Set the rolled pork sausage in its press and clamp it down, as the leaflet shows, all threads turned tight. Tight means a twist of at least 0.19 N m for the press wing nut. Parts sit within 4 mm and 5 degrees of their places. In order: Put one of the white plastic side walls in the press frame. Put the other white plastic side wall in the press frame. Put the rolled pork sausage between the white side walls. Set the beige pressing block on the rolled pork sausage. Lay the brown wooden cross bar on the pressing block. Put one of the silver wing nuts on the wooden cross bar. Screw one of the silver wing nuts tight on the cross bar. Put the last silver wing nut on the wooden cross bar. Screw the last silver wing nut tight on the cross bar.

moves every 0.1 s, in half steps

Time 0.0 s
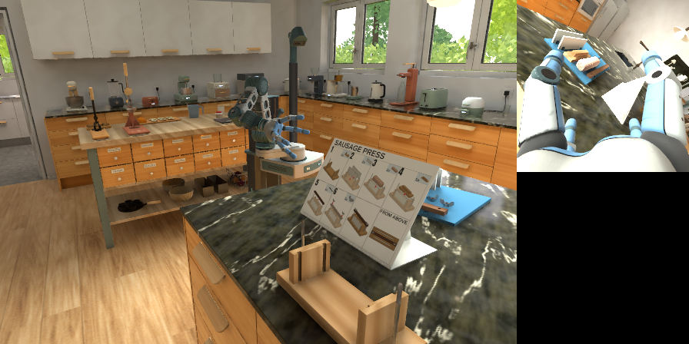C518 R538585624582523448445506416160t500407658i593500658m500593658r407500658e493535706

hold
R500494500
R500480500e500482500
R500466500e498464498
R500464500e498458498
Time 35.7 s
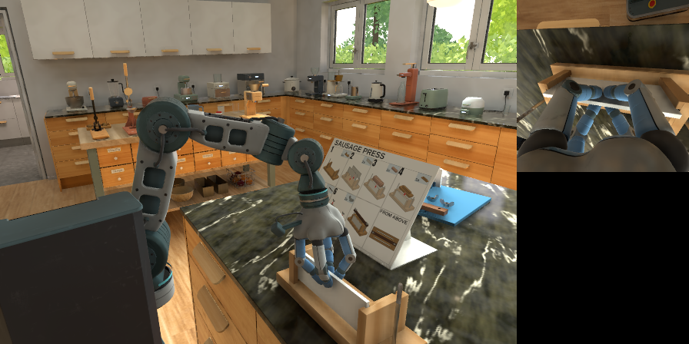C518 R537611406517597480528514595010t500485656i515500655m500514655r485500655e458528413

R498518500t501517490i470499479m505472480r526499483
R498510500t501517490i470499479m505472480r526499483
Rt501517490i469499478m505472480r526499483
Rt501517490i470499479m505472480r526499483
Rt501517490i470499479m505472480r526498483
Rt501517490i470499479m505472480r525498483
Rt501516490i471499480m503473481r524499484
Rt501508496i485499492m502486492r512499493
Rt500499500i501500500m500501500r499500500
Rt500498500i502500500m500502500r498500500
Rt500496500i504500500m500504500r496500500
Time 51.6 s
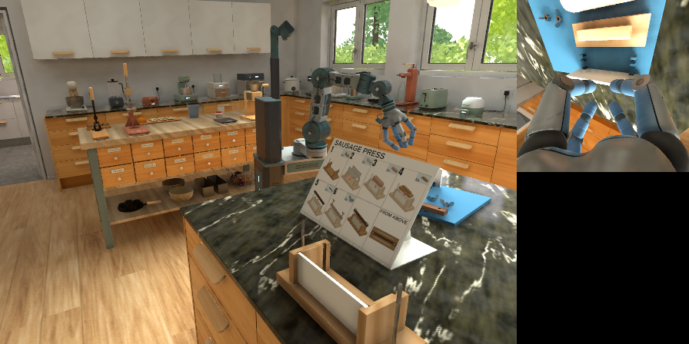C518 R654596620533591474515522596040t500471657i530500658m500530657r470500658e578526682

R537532476519498527500
R535530476521498527500
R535532478521498527500
R535534478521498527500
R533540479517498525500
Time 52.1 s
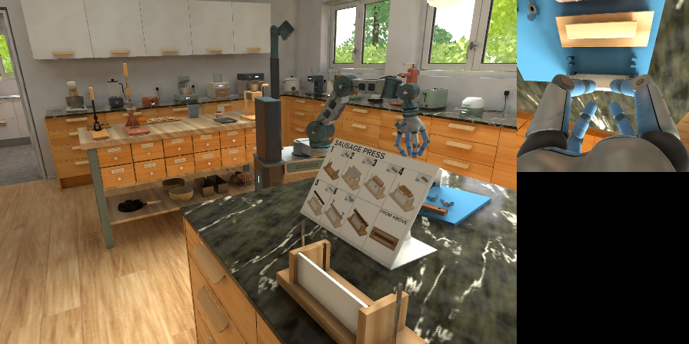C518 R663604614509599493510506599040t500471657i530500658m500530657r470500658e603536666

R529546481513498519500
R517550489508498510500
R506548494t500505500i494500500m500494500r506500500
R502536498500500500500t500511500i488500500m500488500r512500500
R500522500t500511500i488500500m500488500r512500500
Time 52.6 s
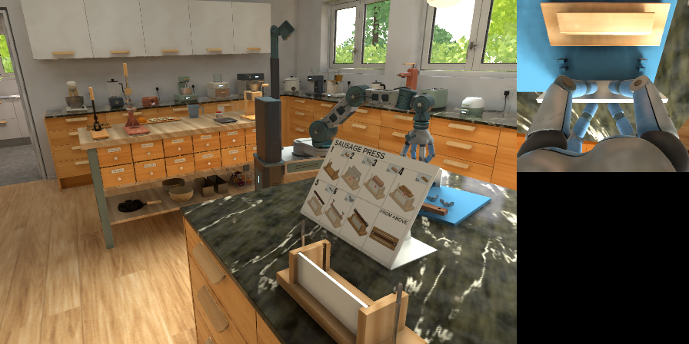C518 R667616611500600500508500600030t500476657i525500658m500525657r475500658e613546660

R500512500t500503499i495500498m500495498r505500498
Rt500510495i484500492m500485492r516500492
Rt500504498i493500497m500494497r507500497
Rt500511496i483500492m500484493r517500492
Rt500517491i473500484m500474485r527500484
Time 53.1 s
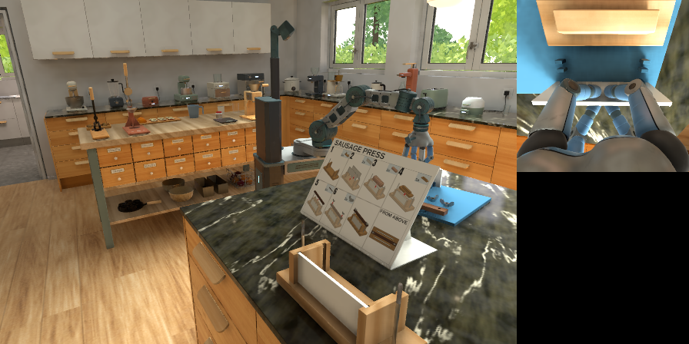C518 R667618611500600500508500600012t500484656i516500656m500515655r485500656e613546659

Rt500519489i470500480m500471481r530500481
hold
Rr528500481
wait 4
R502498502
hold
hold
R500498500
hold
hold
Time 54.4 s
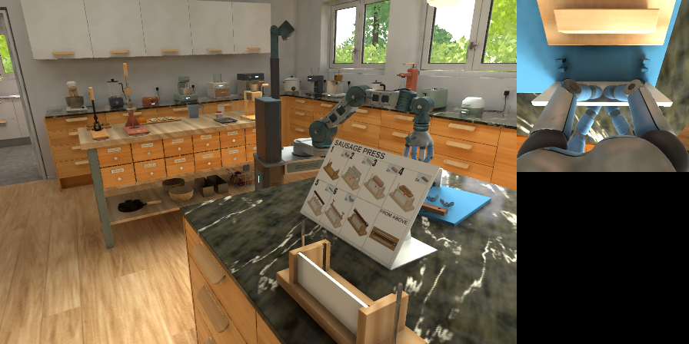C518 R667617611500600500508500600010t500485655i515500656m500514655r486500656e613546660

R500486500
R498472502
R498454502500502500500
R496440504498504500500
R487440511496510496500
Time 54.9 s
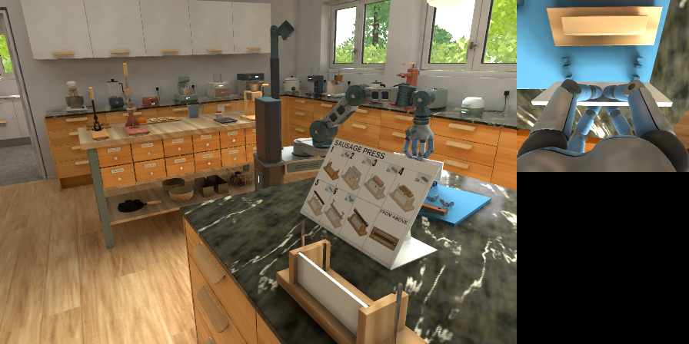C518 R667609612500600500510500600010t500485655i515500656m500514655r486500656e613544661

R475448521494518492500
R461460522491526488500
R453470524489528483500
R449478524489528481500
R447480520489528479500e406460548
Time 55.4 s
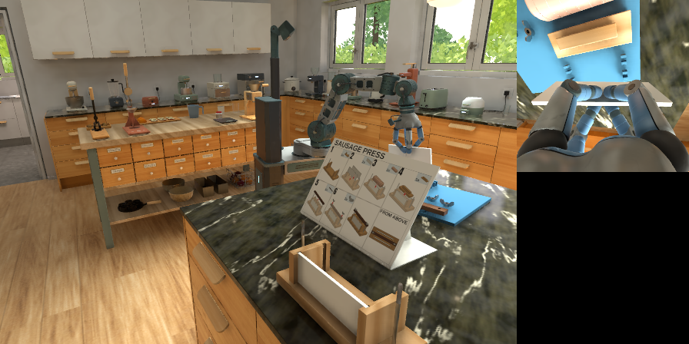C518 R657599617512599489531506595010t500485655i515500656m500514655r486500656e596531672

R445484516489528477500
R443486513489528477500
R443488511489528477500
R444492509491528478500
R440494505493528478500
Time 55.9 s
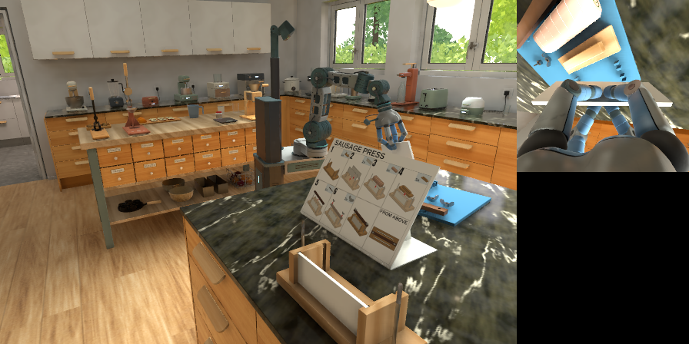C518 R643596620527593474556507583010t500485655i515500656m500514655r486500656e573525685

R436494503495530480500
R434496503497532484500
R430500499501532486500
R428504495506534490500
R426506491508536492500
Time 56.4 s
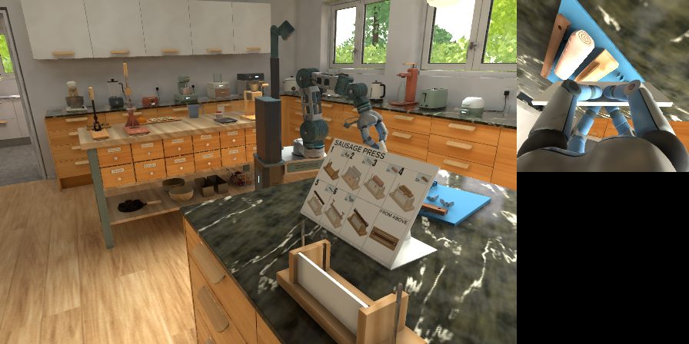C518 R625596620531588464578498563010t500485655i515500656m500514655r486500656e558526697

R428508489508536494500
R429510487508536494500e473504515
R429516481506536492500
R431520477506536492500
R439524471504536492500
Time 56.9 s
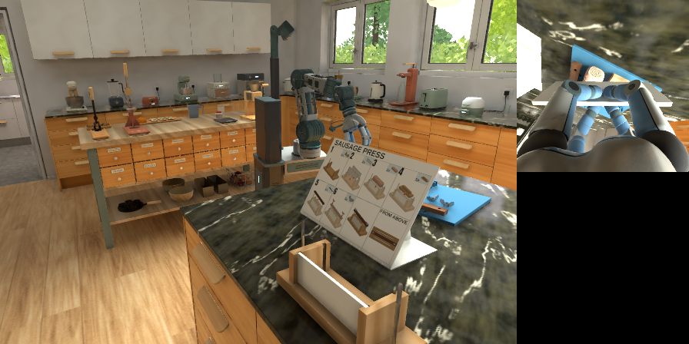C518 R606600616525588460594489533010t500485655i515500656m500514655r486500656e552527701

R445526469504534494500
R459524474502528494500
R473516483502520496500
R486508491
hold
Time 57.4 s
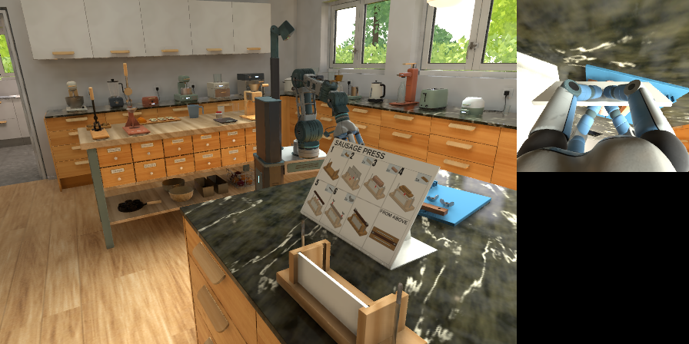C518 R597605610520588458598484512010t500485655i515500656m500514655r486500656e553527699

hold
hold
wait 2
B499500501
B494500502
B487500503
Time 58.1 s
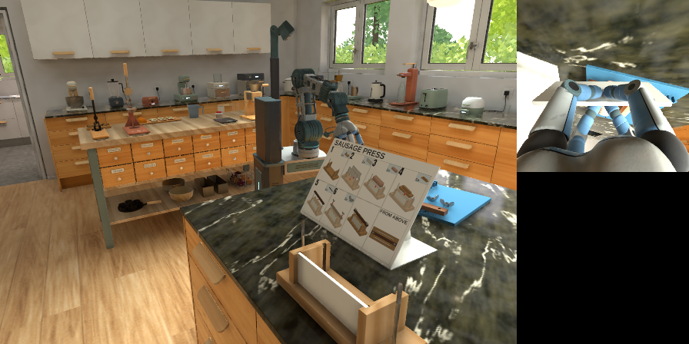C518 R597605610520588458598484513010t500485655i515500656m500514655r486500656e552527699

B480500505
Rt500517490i471500480m501472481r528500480 B473500507
B466500509
B460500510
B455499511
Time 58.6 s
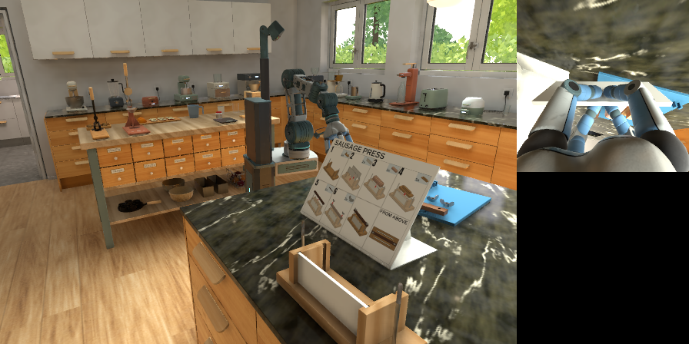C518 R584605606521588458598484515010t500485655i515500656m500514655r486500655e537527694

B450499513
Rm501472481 B445499512
Rm501472481 B440499512
Rm501472481 B436499514
Rm501472481 B434499516
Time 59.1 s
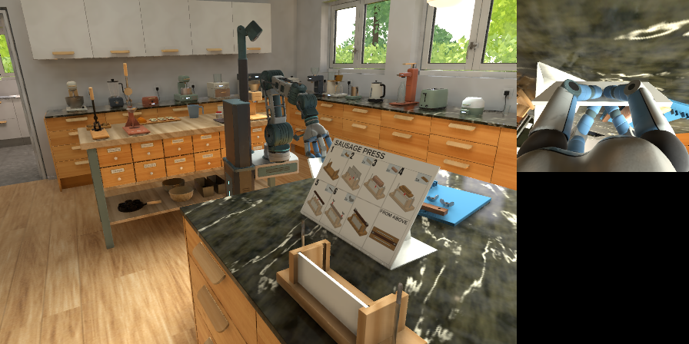C518 R561605598523588459597484520010t500485655i515500656m500514655r486500655e510527684

Rm501472481 B431499516
Rm501472481 B429499517
Rm501472481 B428499517
Rm501472481 B428499517
Rm502472481 B428499517
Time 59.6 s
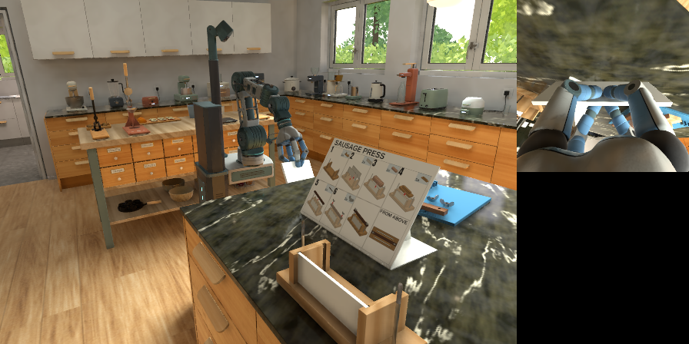C518 R532605587526588461595484526010t500485655i515500656m500514655r486500655e476527669

Ri470500480m502472481 B429499517
Rm502472481 B431499517
Rm502472481 B433499516
Rm502472481 B436499515
Rm502472481 B440499514
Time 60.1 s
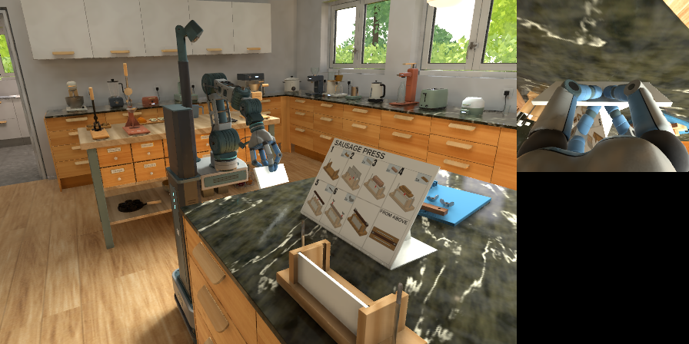C518 R506605574528588463593484532010t500485655i515500656m500514655r486500655e444527652

Rm502472481 B444499513
Rm502472481 B448499512
Rm502472481 B454499510
Rm502472481 B460499509
Rm502472481 B465500507
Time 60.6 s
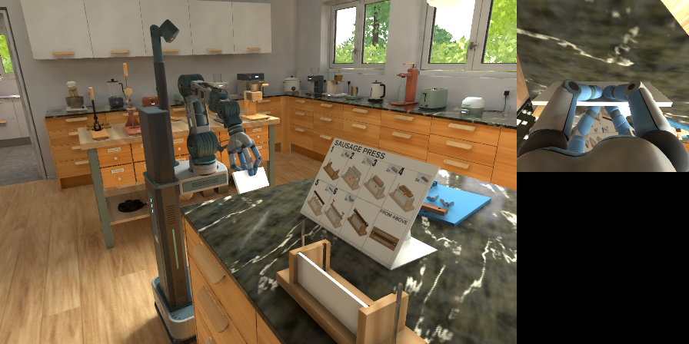C518 R487605563530588464592484537010t500485655i515500656m500514655r486500655e422527639

Rm502472481 B471500505
Rm502472481 B478500505
Rm502472481 B486500505
Rm502472481 B493500503
Rm502472481 B497500502
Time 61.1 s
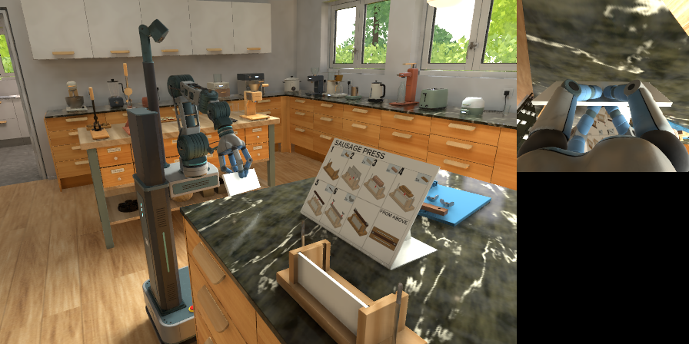C518 R480605559531588465591484538010t500485655i515500656m500514655r486500655e414527633

Rm502472481 B495500505
Rm502472481 B491500511
Rm502472481 B486500517
Rm502472481 B480499522
Rm502472481 B475499526
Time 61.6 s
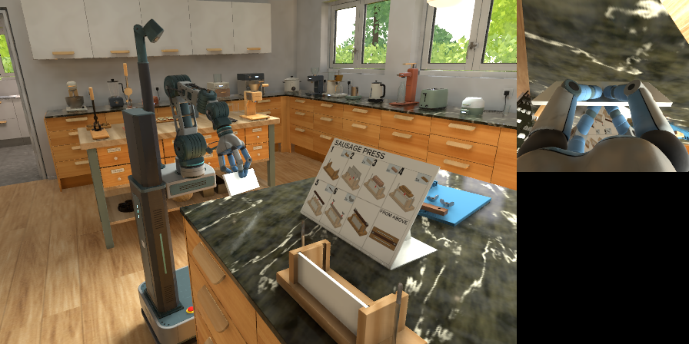C518 R479605560532588466589484543010t500485655i515500656m500514655r486500655e410527631

R500498500m502472481 B471499530
Rm502472481 B467499534
Rm502472481 B462498541
Rm502472481 B457498545
Rm502472481 B453498549
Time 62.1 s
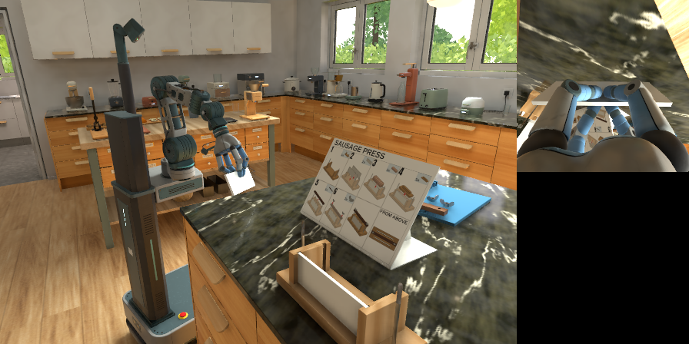C518 R477605561537588471582484555010t500485655i515500656m500514655r486500655e398527621

Rm502472481 B449497553
Rm502472481 B446497558
R500500500m502472481 B443497560
Rm502472481 B439496564
Rm502472481 B436496569
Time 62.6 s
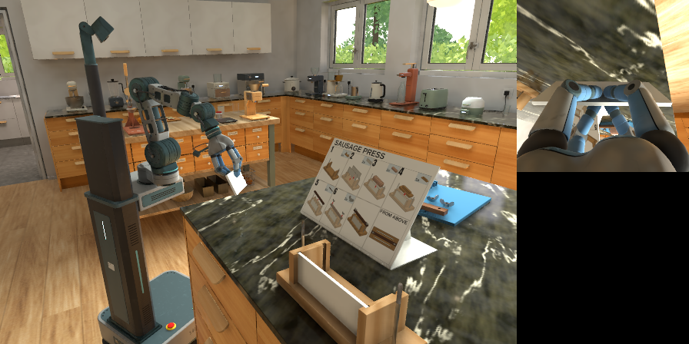C518 R473605561542588480568484572010t500485655i515500656m500514655r486500655e382527602

Rm502472481 B434496570
Rt501517491m502472481 B432495571
Rm502472481 B430495575
Rm502472481 B429495575
Ri470500479m502472480 B428494576
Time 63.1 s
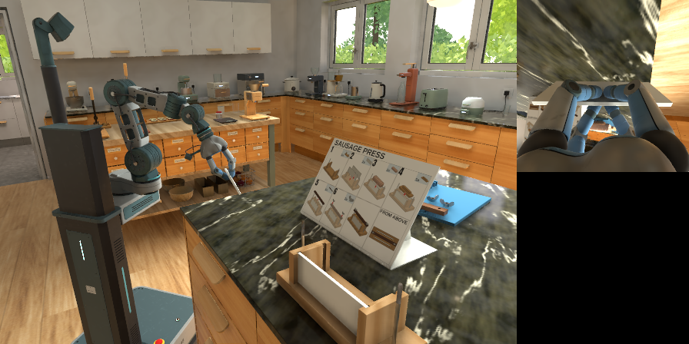C518 R468605561546588492545484588010t500485656i515500656m500514655r486500655e369527575

Rm502472480 B427494578
Rm502472480 B426494577
R500500500m502472480 B426494577
Rm502472480 B426494578
Rm502472481 B427494577
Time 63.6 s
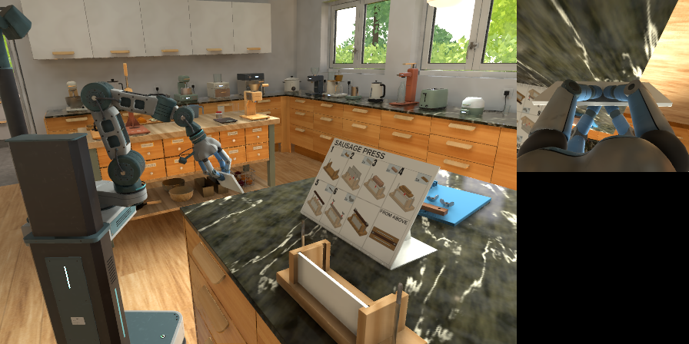C518 R463605559546588507516484597010t500485656i515500656m500514655r486500655e364527543

Rm502472481 B428494576
Rt501517490m502472480 B429494574
Rt501517490m502472480 B431495572
Rm502472481 B433495569
Rm502472481 B435495568
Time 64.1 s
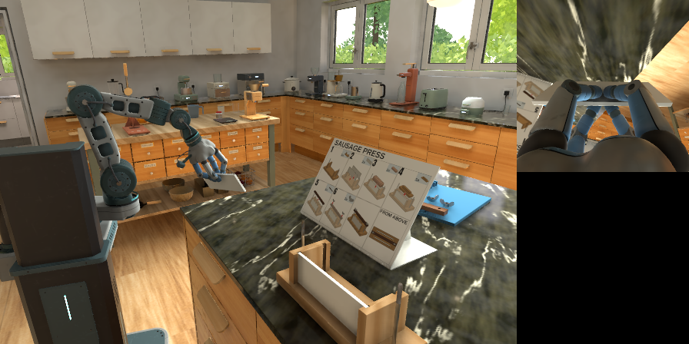C518 R458605556542588520488484598010t500485655i515500656m500514655r486500655e369527512

Rm502472481 B437495565
Rm502472481 B440496560
Rm502472481 B443496556
Rm502472481 B447497553
Rm503472481 B450497549
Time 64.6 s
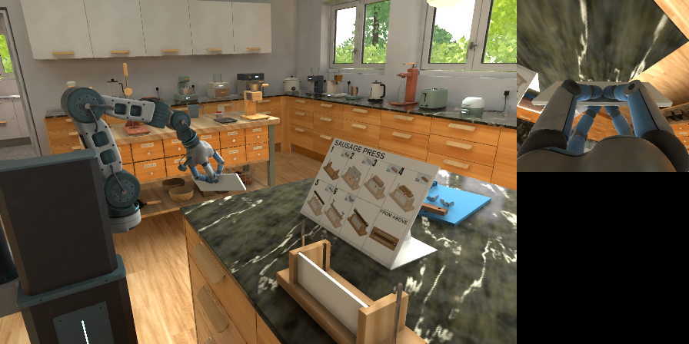C518 R456605553536588530464484592010t500485655i515500656m500514655r486500655e380527488

Rm503472481 B454498544
Rm503472481 B458498540
R500498500m503472481 B463499535
Rm503472481 B467499531
Rm503472481 B472499527
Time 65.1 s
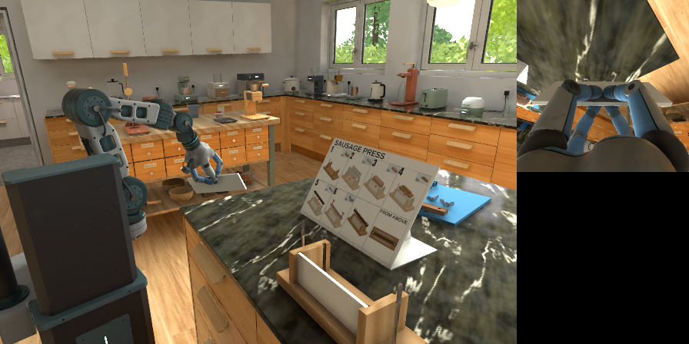C518 R455605549531588535450484585010t500485655i515500656m500514655r486500655e391527473

R500500500m503472481 B477499522
Rm503472481 B481500516
R500500500m503472481 B486500511
Rm503472481 B491500508
Rm503472481
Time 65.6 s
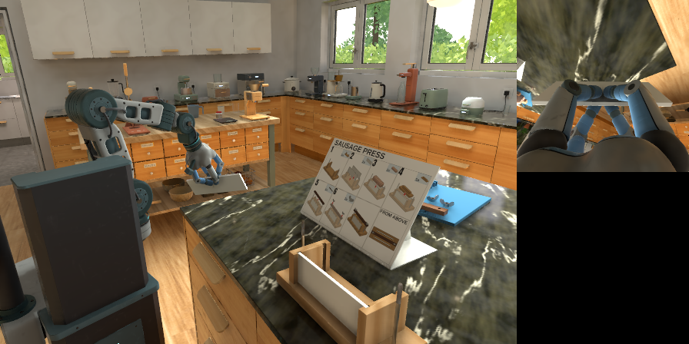C518 R456605547529588537444484582010t500485655i515500656m500514655r486500655e396527468

Rm503472481 B494500500
Rm503472481 B484500494
Rm503472481 B471500484
Rm503472481 B459501473
R502498496502500500500m503472481 B450502466
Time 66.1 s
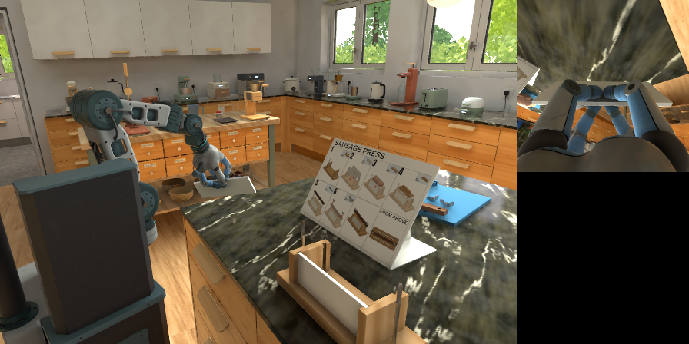C518 R467605537530588536447484583010t500485655i515500656m500514655r486500655e405527459

Rt501517491m503472481 B443502463
Rt501517490m503472480 B439503462
Rt501517490m503472480 B438503462
Rm503472481 B440503464
Rt501517491m503472481 B445503469
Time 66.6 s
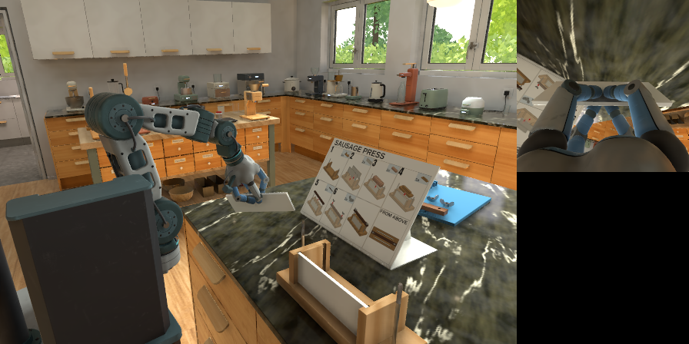C518 R499605500534588532458483589010t500485655i515500656m500514655r486500655e427527431

Rt501517491m503472481 B454502474
Rm503472481 B465502482
Rt501517490m503472481 B478501489
R498500504t501517490m503472481r528501481 B490501496
Rt501517490m503472481
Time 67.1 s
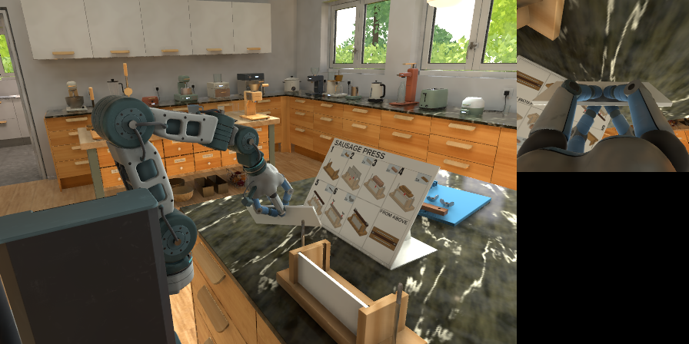C518 R514605479536588530464483592010t500485656i515500656m500514655r486500655e437527415

Rt501517490m503472481
Rm503472481
Rm503472481
Rm503472481r528501481
Rm503472481r528501481
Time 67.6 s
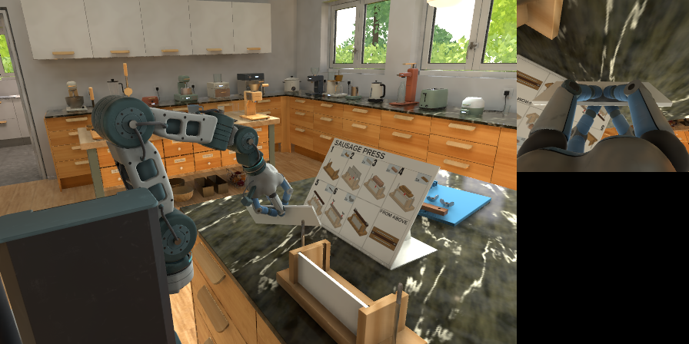C518 R513605480536588530464483592010t500485656i515500656m500514655r486500656e437527416

Rm503472481r528501481
Ri470501479m503472481r528501481
Ri470501479m503472481r528501481
Ri470501479m503472481r528501481
R504494494500502500500i470501479m503472481r528501481 B500500500
R511484482502504502500i470501479m503472481r528501481
R522470463504510502500i470501479m503472481r528501481
R537458442504516502500i470501479m503472481r528501481
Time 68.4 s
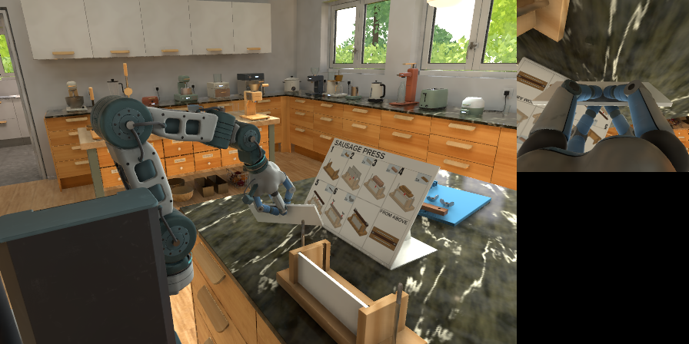C518 R516602476537588530468482593010t500485656i515500656m500514655r486500656e436527414

R545450428504518502500i470501479m503472481r528501481
R550450422502520500500t501517491i470501479m503472481r528501481
R552456418498522498500t501517491i470501479m503472481r528501481
R550460418494524498500i470501479m503472481r528501481
R552462418492524500500t501517490i470501479m503472481r528501481
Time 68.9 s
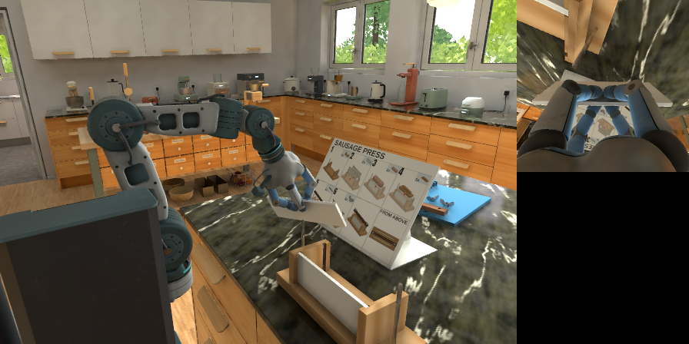C518 R528590456542588522486482597010t500485656i515500656m500514655r486500656e436527412

R554466416492524506500t501517490i470501479m503472481r528501481
R554472420489520514500t501517490i470501479m503472481r528501481
R552478424489520522500t501517490i470501479m503472481r528501481
R549482430489518528500t501517490i470501479m503472481r528501481
R547486434491518532500t501517490i470501479m503472481r528501481
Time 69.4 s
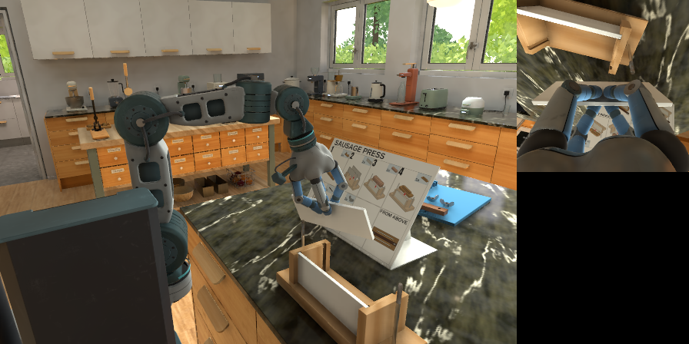C518 R541583435531595507506490599010t500485656i515500656m500514655r486500656e451525415

R547494436493516532500t501517490i470501479m503472481r528501481
R547502434495516532500t501517490i470501479m503472481r528501481
R543514436495516528500i470501479m503472481r528501481
R539530442497516524500i470501479m503472481r528501481e587536484
R528536461499512516500i470501479m503472481r528501481e563530485
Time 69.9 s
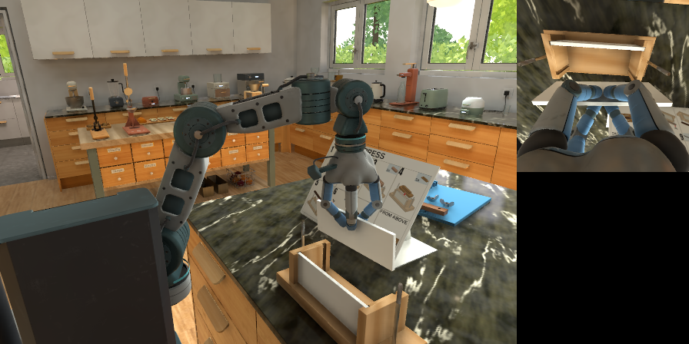C518 R552585418504600500522499598010t500485656i515500656m500514655r486500656e478532413

R515530477500508508500i470501479m503472481r528501481
R504518492i470501479m503472481r528501481
R500506500500500500500i470501479m503472481r528501481
R500500500t501517490m503472480r528501481
Rt501517490i469501478m503472480r528501481
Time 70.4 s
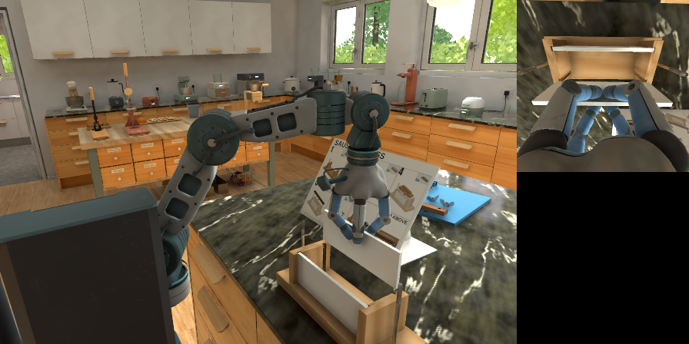C518 R554590415500600500525500597010t500485656i515500656m500514655r486500656e482534412

Rt501517490i469501478m503472481r528501481
Rt501517490i469501478m503472481r528501481
R498504500t501517490i470501478m503472481r528501481
R498508500t501517490i469501478m503472480r528501481
R498510500500502500500t501517490i469501478m503472480r528501481
R498510500t501517490i470501478m503472480r528501481
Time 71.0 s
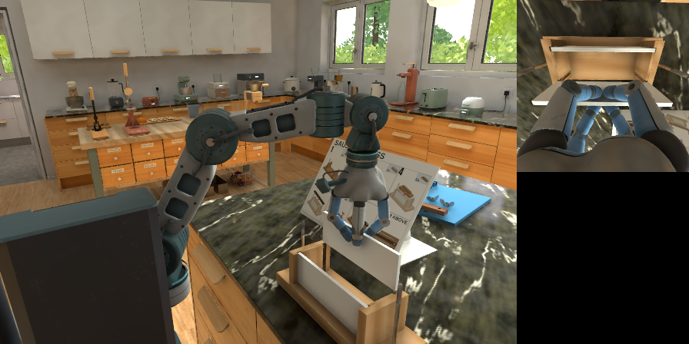C518 R553591415500600500526500597010t500485656i515500656m500514655r486500656e482534412

R498510500t501517490i470501478m503472481r528501481
R500510500t501517490i469501478m503472481r528501481
R500510500t501517490i470501479m503472481r528501481
R500510500t501517490i470501478m503472480r528501481
Rt501517490i469501478m503472480r528501481
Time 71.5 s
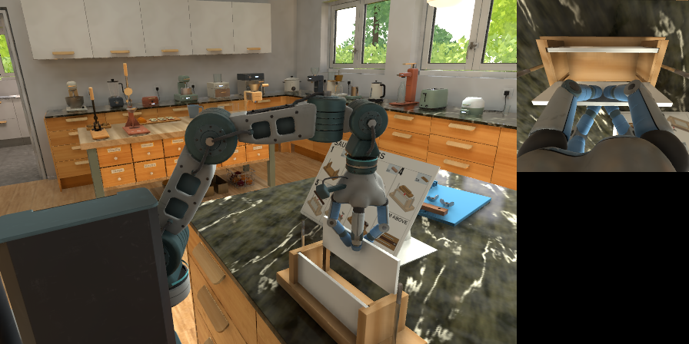C518 R553594415500600500526500597010t500485656i515500656m500514655r486500656e481534412

Rt501517490i469501478m503472480r528501481
Rt501517490i469501478m503472480r528501481
Rt501517490i470501478m503472481r528501481
Rt501517490i469501478m503472481r528501481
R500504500t501517490i469501478m503472480r528501481
R500514500t501517490i469501478m503472480r528501481
R498530500t501517490i469501478m503472480r528501481
R498544500498500500500t501517490i469501478m503472481r528501481
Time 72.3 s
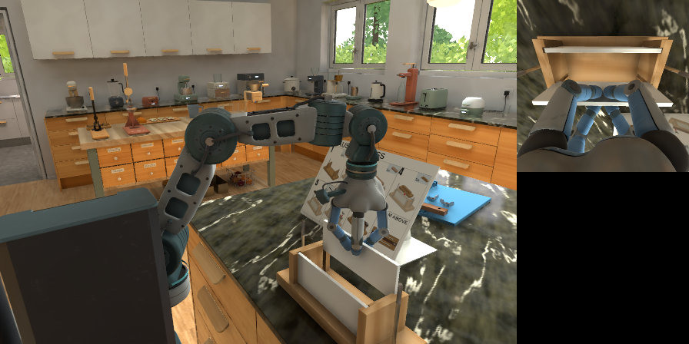C518 R553598415500600500526500597010t500485656i515500656m500514655r486500656e481534412

R500552502t501517490i469501478m503472481r528501481
R500556502498498498500t501517490i469501478m503472481r528501481
R498552502t501517490i469501478m503472480r528501481
R498540500t501517490i469501478m503472480r528501481
R500526500500500500500t501517490i469501478m503472480r528501481
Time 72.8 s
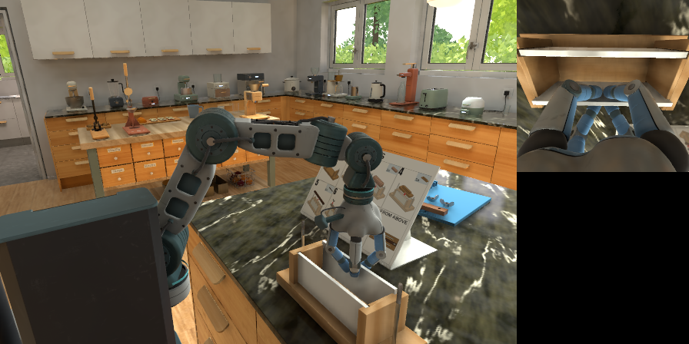C518 R553611415501600499525501597010t500485656i515500656m500514655r486500656e482534413

R500514500t501517490i469501478m503472480r528501481
R500506500t501517490i469501478m503472480r528501481
Rt501517490i469501478m503472481r528501481
Rt501517490i469501478m503472481r528501481
Rt501517490i469501478m503472481r528501481
Rt501517490i469501478m503472481r528501481
Rt501513493i476501485m503478487r521501487
Rt500504498i491500496m501492496r508500496
Rt500499500i501500500m500501500r499500500
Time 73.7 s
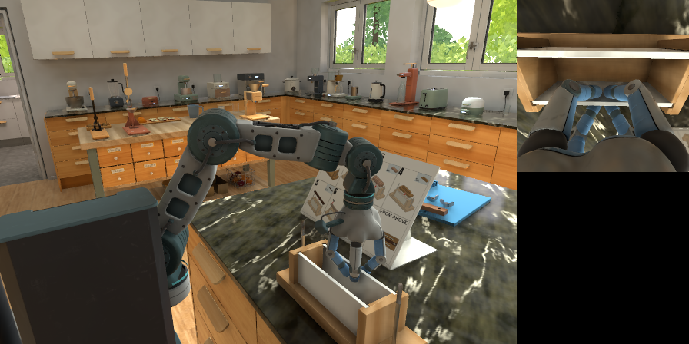C518 R553613415501600499525501597013t500484656i516500656m500516656r485500656e482534413

Rt500497500i503500500m500503500r497500500
Rt500495500i505500500m500505500r495500500
Rt500488501i512500501m500513501r487500501
Rt500486501i514500501m500515501r485500501
Rt500492501i509500501m500509501r491500501
Rt500498501m500503501
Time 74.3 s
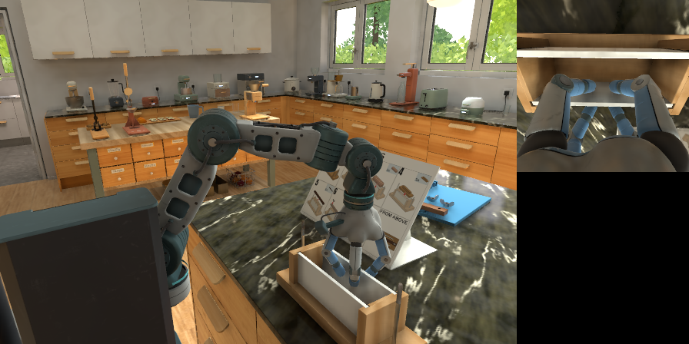C518 R553613415501600499525501597042t500469657i530500657m500530657r470500657e482534413

hold
Rt500501500
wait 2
R500488500
R500474504t500498500i502500500m500502500r498500500
R505458514500494498500
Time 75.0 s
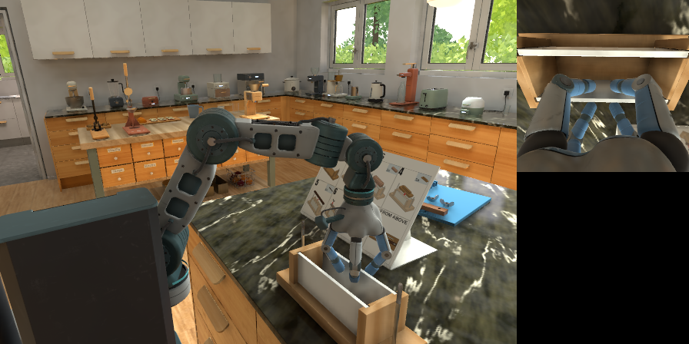C518 R553610416501600499525501597042t500469657i531500657m500530657r469500657e482534413

R515450531500488494500
R520456555501480488500
R520466577501472484500
R510476587501470480500e475490521
R498482588503470476500e461482514
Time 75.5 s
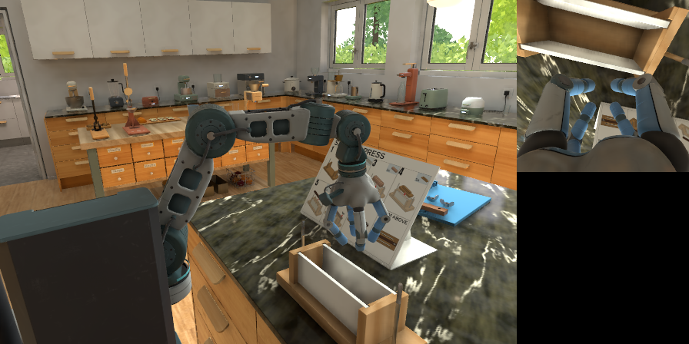C518 R558601433514599501503499600044t500468657i532500657m500532657r468500657e479533418

R486486583505470476500
R480488585507470474500
R474492585507472474500
R468492583507472476500
R464494582507470476500
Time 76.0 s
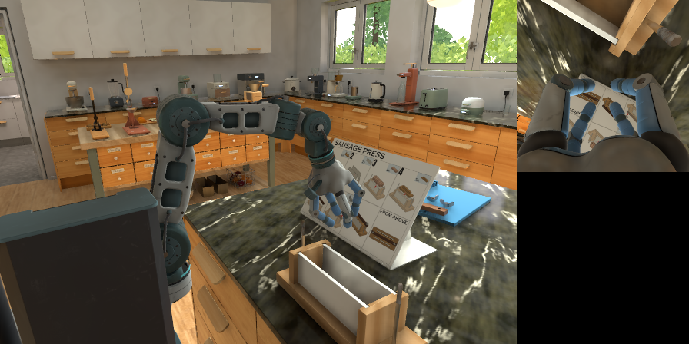C518 R552598455534593513476496597044t500468657i532500657m500532657r468500657e465528421

R462496584507470478500
R456498586507470480500
R450500590505468482500
R446502590503466488500
R442502591500464494500e486498507
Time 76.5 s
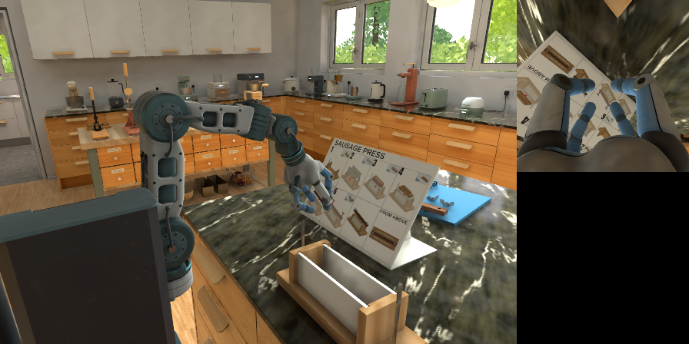C518 R540598479542586528448498586044t500468657i532500657m500532657r468500657e454526422

R440504591498464496500e493500512
R436506589496466496500e493500518
R432506587496466496500e493500522
R432506587496466496500e495500524
R430508585496464498500
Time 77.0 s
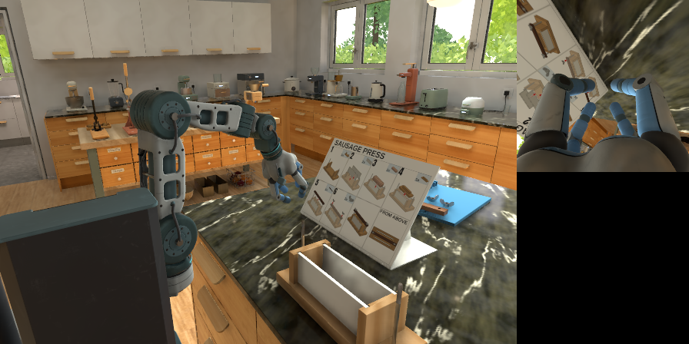C518 R523599503535586537424503565044t500468657i532500657m500532657r468500657e452525427

R426510583496464498500
R424512579496466496500
R422514577496466494500
R421516574496466496500
R417516570498464496500
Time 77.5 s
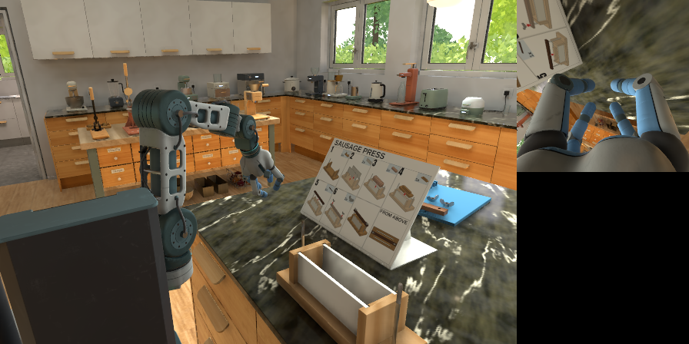C518 R503603524526587543408508538044t500468657i532500657m500532657r468500657e451526435

R415516568498464494500
R413518562498466494500
R411522560498466496500
R414522552498468496500
R430516539498474496500
